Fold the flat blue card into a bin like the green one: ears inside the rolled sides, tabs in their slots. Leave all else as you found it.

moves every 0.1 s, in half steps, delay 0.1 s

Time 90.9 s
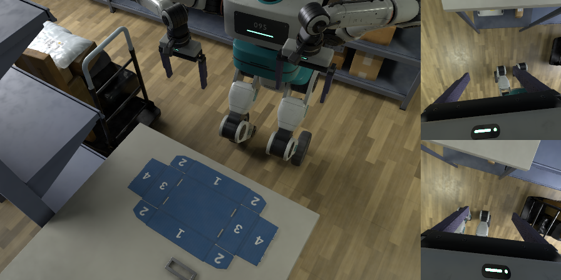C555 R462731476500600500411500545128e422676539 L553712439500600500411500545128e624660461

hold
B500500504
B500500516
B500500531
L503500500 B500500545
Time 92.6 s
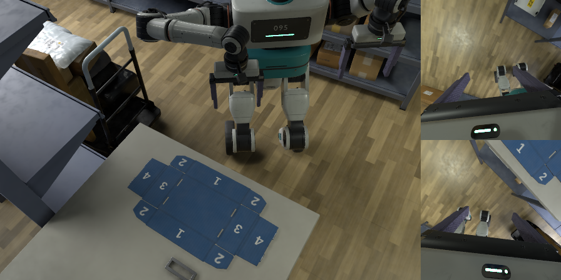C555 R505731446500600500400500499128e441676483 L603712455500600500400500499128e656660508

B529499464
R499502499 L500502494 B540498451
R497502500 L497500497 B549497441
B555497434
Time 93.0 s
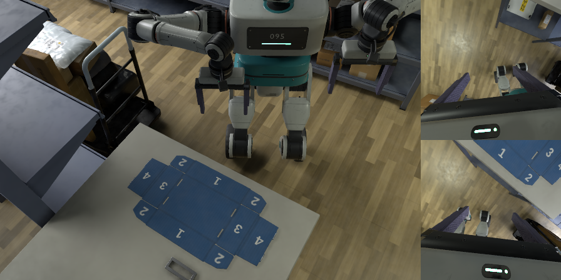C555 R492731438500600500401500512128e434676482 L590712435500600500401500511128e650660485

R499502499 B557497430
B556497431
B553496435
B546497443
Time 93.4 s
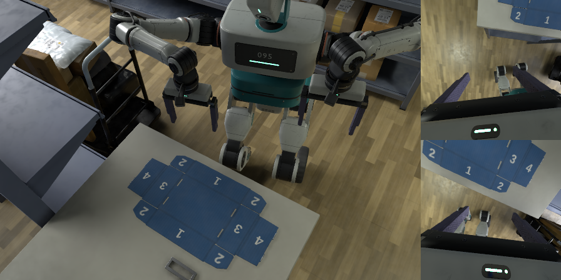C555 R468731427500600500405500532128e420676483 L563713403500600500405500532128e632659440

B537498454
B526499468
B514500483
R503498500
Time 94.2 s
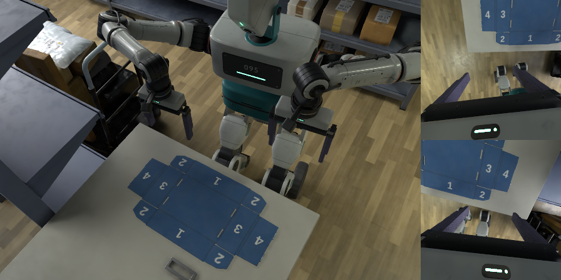C555 R452731423500600500410500544128e410676484 L544712387500600500410500544128e614660410

hold
hold
R500490500e500490500 L500490500e500490500
R500474500e500474500 L500474500e500474500
R500458500e500460500 L500458500e500460500
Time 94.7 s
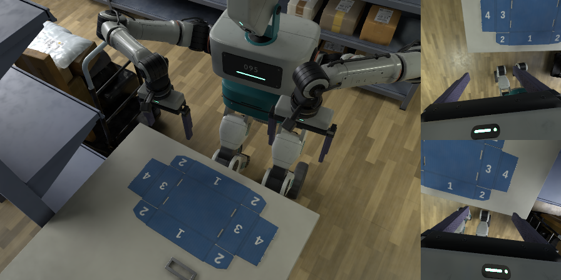C555 R452729423500600500410500544128e410675484 L544711387500600500410500544128e614659410

R500450500e501454499 L500450500e499456501
R500450500e503456500 L500450500e499456501
R500456500e500460500 L500456500e499460501
R500464500e500462500 L500464500e500462500
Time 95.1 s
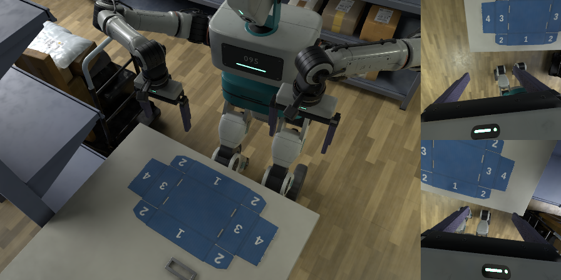C555 R452719423500600500410500544128e411666484 L544700387500600500410500544128e613650411

R500478500e497468500 L500478500e503466497
hold
hold
hold
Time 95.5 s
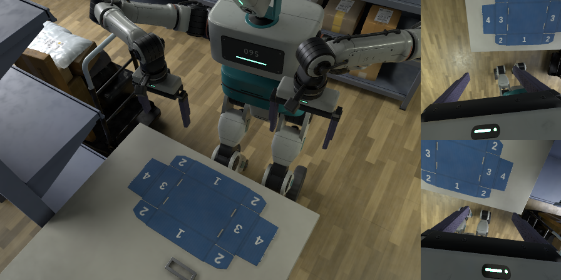C555 R452715423500600500410500544128e410660484 L544696387500600500410500544128e614643410

hold
hold
R487512485499502501488 L485520478499486501488e491514480
R475528468497502503476 L472540454499470504476e481520468
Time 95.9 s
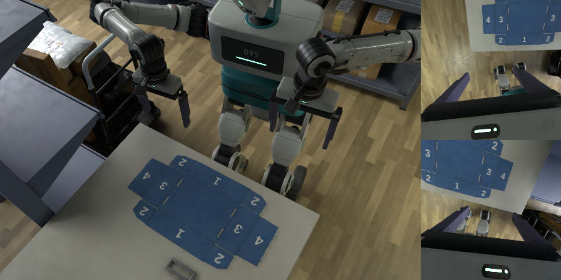C555 R452715422500600500410500544128e410660484 L543696387500600499409500542128e614643410

R468534461496502502500 L465550444500464506500
R469532463496502502471 L466548446499464504464
R469530463496504502500 L466546448499464504500
R469532463496504502488 L466546446499466504488
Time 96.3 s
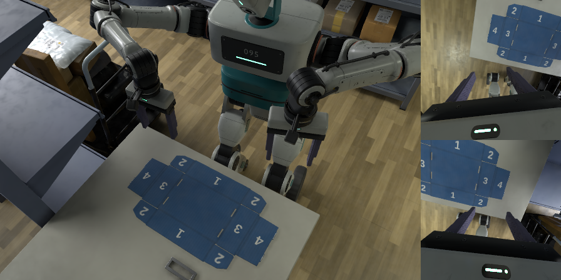C555 R445722414499600497411500546091e410663482 L536707375497600499401497517092e608647404

R469532463494502503500 L466548446499466504500
R469532463496502504488 L468546447496464504488e470522474
R471532464497502503500 L466546448497464506500
R471532464496504502488 L468546447497466506488
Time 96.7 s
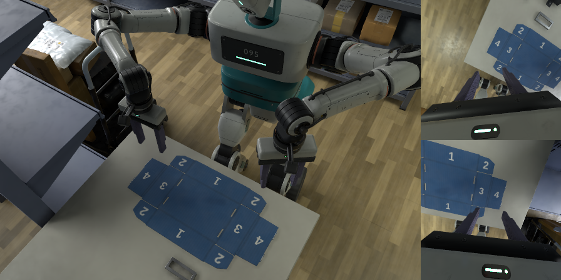C555 R438729406497600495412500548067e410667478 L529717363495600497401494490068e601650398

R469532463494504503500 L466546446497466506500
R469530463494504503487e505510483 L465546447497464506488
R471532461e507510481 L468548447499464504500
R471532461496502502488 L468548447499466504488
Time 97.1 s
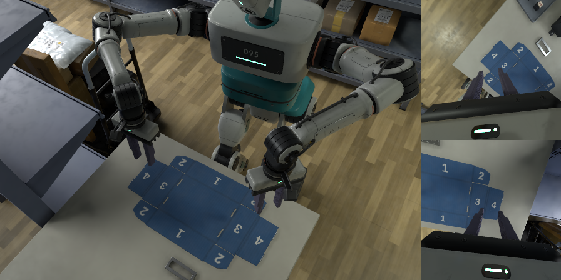C555 R432736398495600492413500550042e410670475 L521728351492600494407491464044e593655393

R469532463494502503500 L465546447497466506500e460536478
R471530464494502503488 L466546446496464504488e461546477
R471530464497504503500 L468546447496464504500
R471530464497504503491 L466546448497466506490
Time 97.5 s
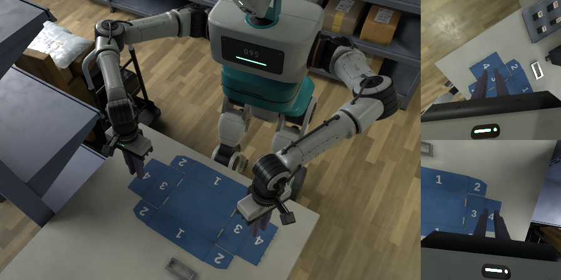C555 R425743390493599489414500551018e412674470 L514738339492599491421488440020e583663388

R474530467496502502500 L466546448497466506500
R474526469494502503492 L466544448499466504490
R477524472 L471540453497470503500
R480520475496502502500 L476534461497476503500
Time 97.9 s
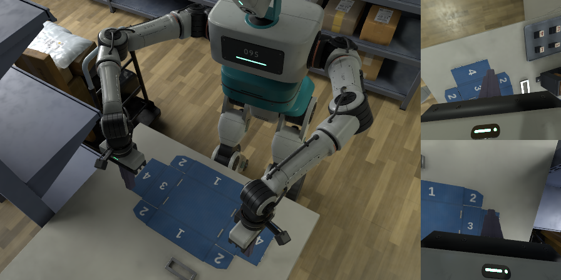C555 R419750382492599487415500553000e414678466 L507748328491599488439485422000e571672386

R490512485 L487520476497486503500
hold
R500500500
hold
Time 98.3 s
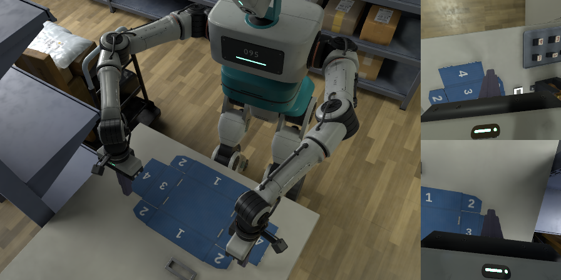C555 R418752380491599486416500554000e415680464 L505752324491599486447484417000e564678386

R500504500 L500504500
R500524503 L501524501
R502542507 L503542503
R503540506 L502540504
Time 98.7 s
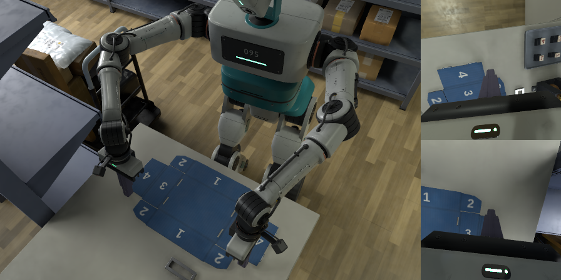C555 R417755380491599486416500554000e415681464 L505755324491599486447483417000e565678385

R506524506 L506526508
R518512528504500498500 L520514528503500497500
R532504550507502496500 L531504549507500496500
R538500561507500496500 L538500561507500496500
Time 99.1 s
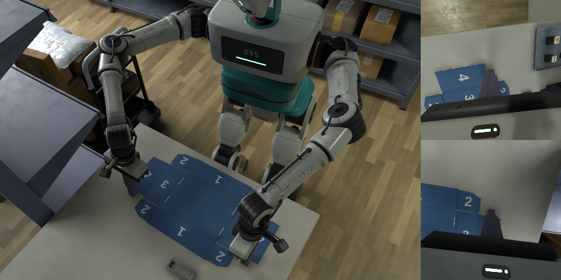C555 R420760384492599488416500554000e413683465 L508760328492599487446485417000e568679384

R540500563507500496500e482486530 L542500563507500496500
R541500561508500494500e486486526 L542502563510500496500
R541500561508500494500e486490526 L540502563510500496500
R538502559508500494500 L538502559508500494500
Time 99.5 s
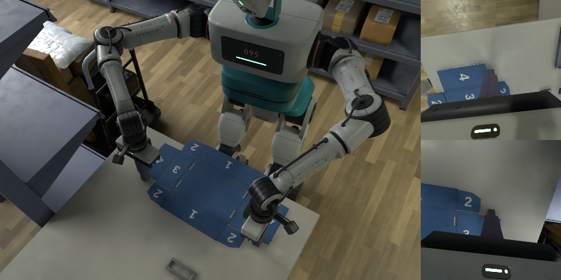C555 R429760398495600493416500554000e409681472 L516760342495600493446491416000e580674385

R534502554508500494500 L535502553508500494500
R528500543508500494500 L528502543508500494500
R521498531508500494500 L521498533508500494500
R509486514 L512486514507500496500
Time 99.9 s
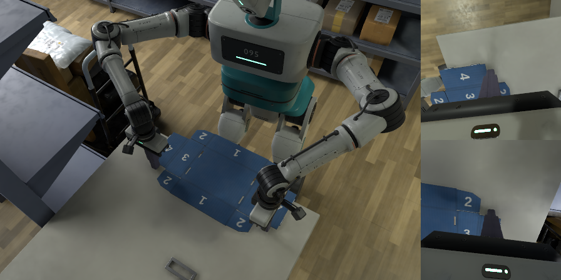C555 R436761409499600498416500554000e406680477 L523761353499600497446497416000e588671386

R500472497503500497500 L499472504504500501533
R506468470500500489500 L481466534510500512500
R519474449498500479500 L465470572518500525540
R528482436498502476500 L454476592519500529540e544502506
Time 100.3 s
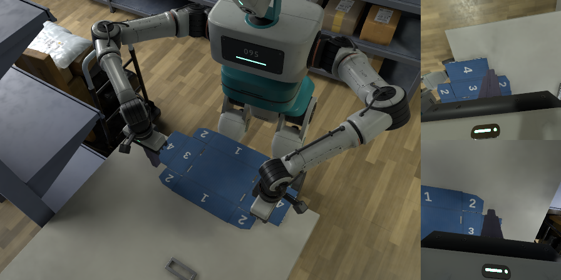C555 R438755406506600499416505554000e407679477 L521755359493600504446500416010e591669386

R531486433495502476500 L450482599519500529534e536502506
R535492434494502475500 L446490600519500526500
R538496434494502475500 L441496599518500525500
R541502434494502478500 L439502596515500522500
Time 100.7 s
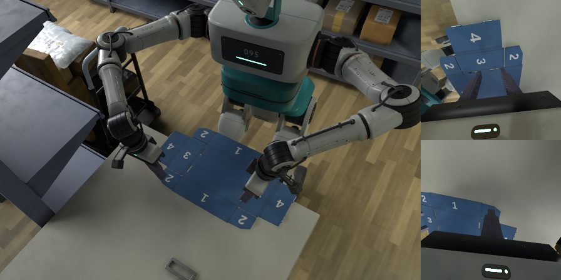C555 R445752391525597497420522555000e411683468 L510752381473595517446499416055e599670387

R542506435494504478500 L440508592515502519500e487512493
R547510440495504479500 L447520585512502517500
R551512444494504480500 L456532569509500514500
R558518451495504482500 L474532539506500508500
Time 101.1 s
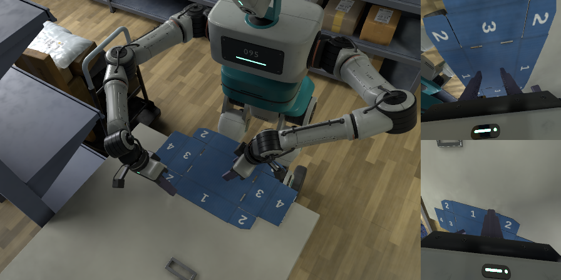C555 R455754378540591493426537556000e418689458 L497755400460588525446499416055e597673386

R556522459497504483500 L490526513
R533516477497502489500e515514484 L500514500
hold
R499500499
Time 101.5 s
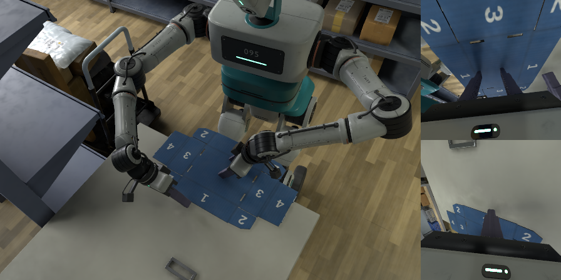C555 R464757371549586490431546556000e425695452 L495758403458587527446500416055e594676385

hold
L501506499499500501500
L500506497489500506500
R499502499 L500506497480500512500
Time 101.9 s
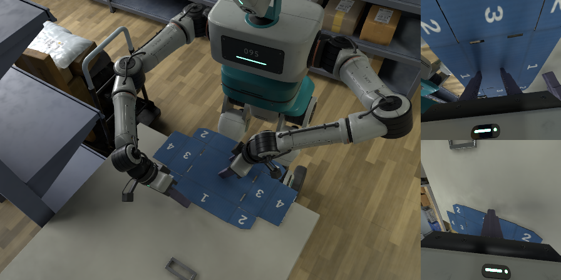C555 R464757371549586490431546556000e424695452 L495758403457586526446498416055e595676385

R500502503 L501504496475500515500
R504502510 L500504497475500515500
R509500514 L500504497486500509500
R510500515 L498506496
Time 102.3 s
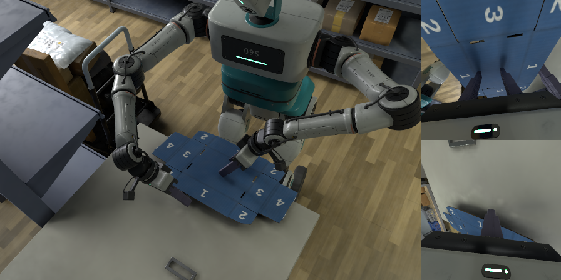C555 R465757372549586490431546556000e423695453 L495758403448584511447478418055e598671387

R507500513 L498510493510500493500
R506500508 L498512493521500484500
R509498511 L498516493528500480500
R512490517 L498518493528500480500e467528488
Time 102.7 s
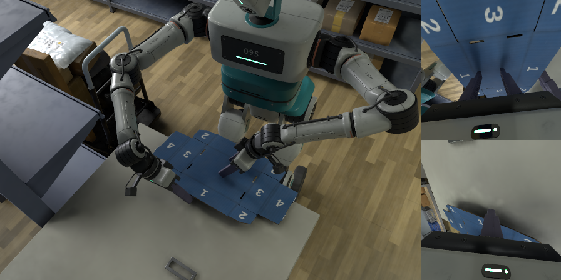C555 R466757374549587489431546556000e421694455 L495758403453586520446490417054e597673386

R520472528500498500500 L498520496519500485500e472518492
R528458538497498503500
R534462549493500504500 L500520497500498497500
R535474550489500506500e467468543 L500520497497498500500
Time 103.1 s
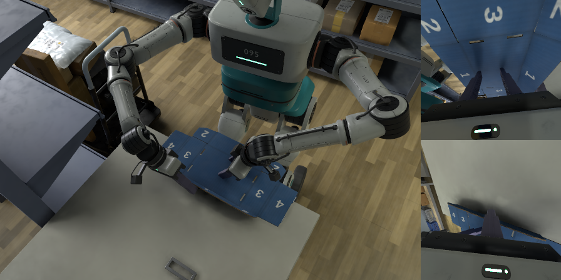C555 R470751381547587487430546555000e417691459 L495758403459586530445503416054e593676385

R531494546487498507500e473472540 L500520497496500502500
R526508539490498507500e481486529 L500520497497500500500
R519518532496498504500e488498519 L500520497499500499500
R515518522499498501500
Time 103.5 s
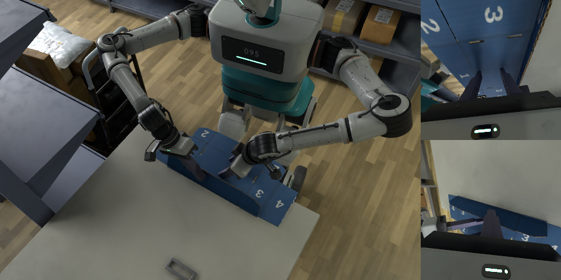C555 R476750390542588479428547551000e411685468 L495759403457586528446500416054e594675385

R507516513
R496510504
R464494488503500506500
R427480472505500513500
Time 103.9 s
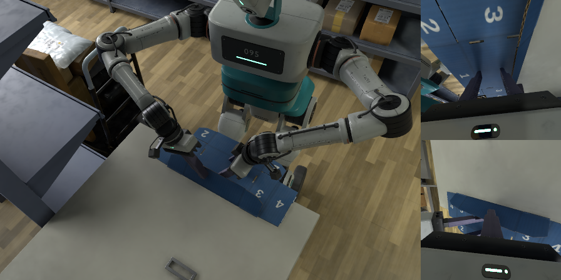C555 R477751392542588478427547550000e409686470 L495759403457586528446500416054e594675385

R404486467506498514500
R398502474506498514500
R397516501505500513500
R409520532502500510500e474496544
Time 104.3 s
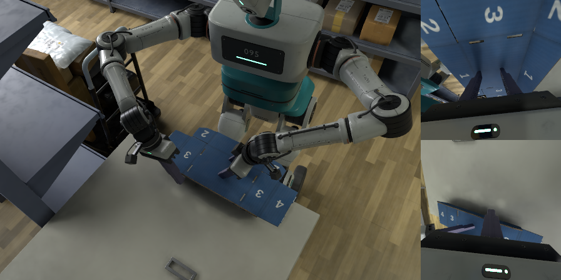C555 R457749386532593481422537551000e410684469 L495759403457586528446500416054e594676385

R448514561500500506500e466494564
R492504578
R532500580
R560496568501500501500
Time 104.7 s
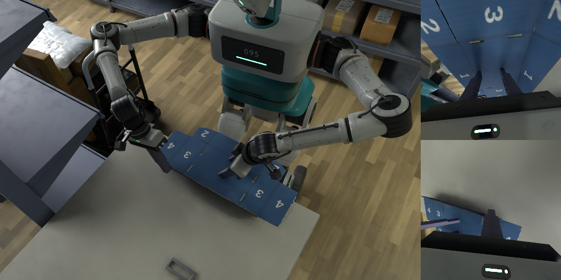C555 R449751400529594481421535551000e403684482 L495759403457586528446500416054e594676385

R583494532
R590498498e522482454
R574510463e532490431
R551520444e535504428
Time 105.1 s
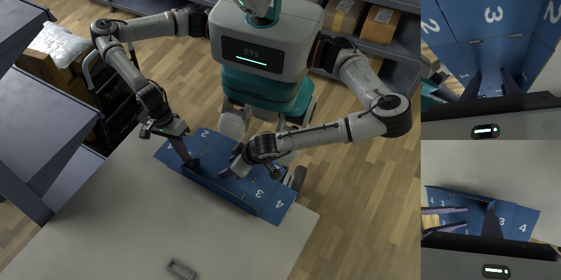C555 R466750405528594481421534551000e404681482 L495759403457586528446500416054e594676385

R524526443e530512443
R506524450
R496518469
R498508490
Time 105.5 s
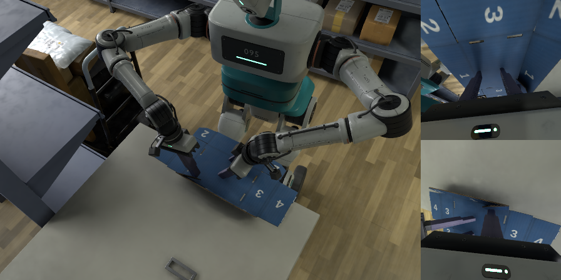C555 R471755394529594482421534551000e410683469 L495759403457586528446500416054e594676385

R515494528
R534482563
R544482578500498503500
R550490578500494503500e495474520 L500516497
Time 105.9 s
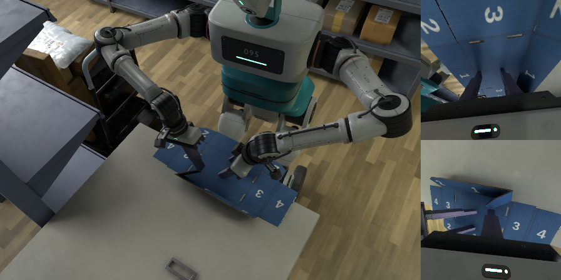C555 R476753403528594481421534551000e409682472 L495759403457586528446500416055e594676385

R550498572500486508500 L498502496
R548502568500476514500 L494486489
R547502561499472516500 L476484461
R547500558498472517500 L463492440
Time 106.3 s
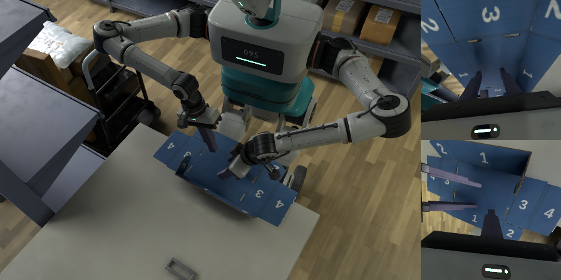C555 R486752419523596483412528539000e409676473 L493757401458586527446500416055e594675385

R554504557499472518500 L472510457
R562510557499474518500e558466442 L488522483
R573516551500476517500e575468430 L498522496
R573528539500478517500 L501518499
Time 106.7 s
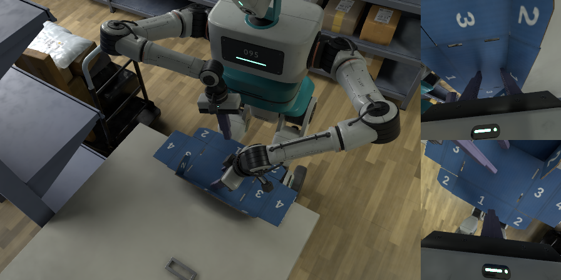C555 R499754431512598485403515521000e419670464 L489758393458586528445500416055e588679383

R543554516497486511500 L503520500
R508570497493496507500
R493548493494500503500
hold
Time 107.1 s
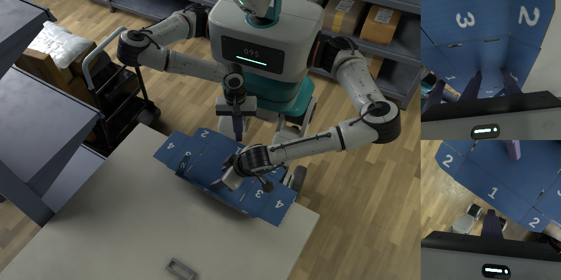C555 R506765435505598483401507512000e433670451 L489759393457586528446500416055e589679383

R500502497
hold
R499500499
R494498492500502500500
R493494487
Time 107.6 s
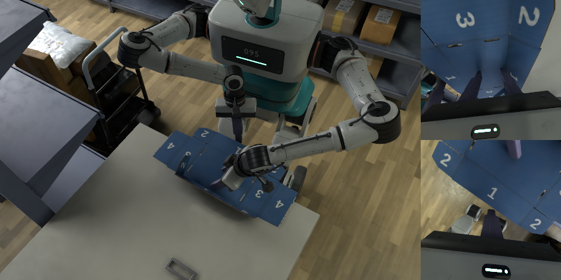C555 R506766434505598482401507512000e433671450 L489759393457586528446500416055e589679383

R493480487
R494464489
R490454482499502499500
R484448473497500494500
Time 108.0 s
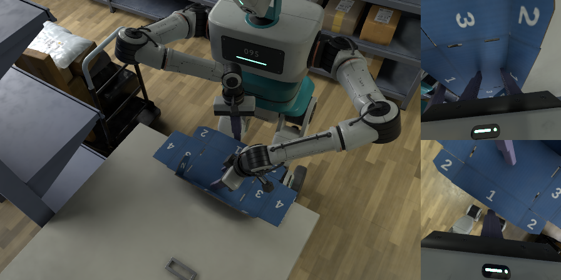C555 R505760432505598483401507513000e432669452 L489758393457586527446499416055e589679383

R476446461490498488500e450486549
R471452453485498481500e435498562 L503520503
R463466446485498478500
R462484444487496476500
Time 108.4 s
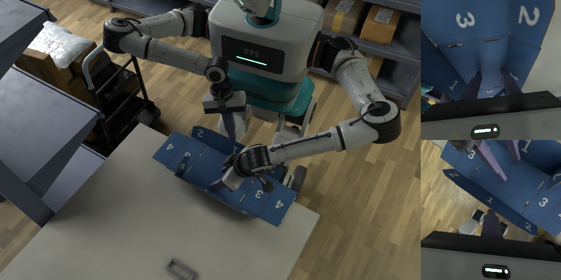C555 R500750425516596477402519511000e422667462 L488758393457586527446499416055e589679383

R466500448490498476500
R469512457494500478500
R477518467497500483500
R483520478497500489500
